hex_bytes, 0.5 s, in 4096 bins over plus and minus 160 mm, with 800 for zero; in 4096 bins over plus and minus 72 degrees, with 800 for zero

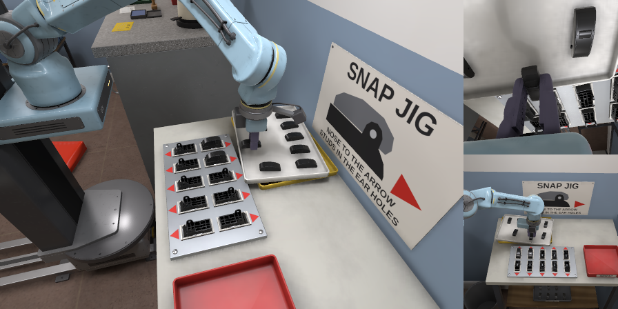R 43 383 456, 0 100 3, 8 3 -100, 16. Camera 442, -1 68 74, 100 2 0

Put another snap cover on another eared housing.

2D06D87FB8CC7E9763FFF
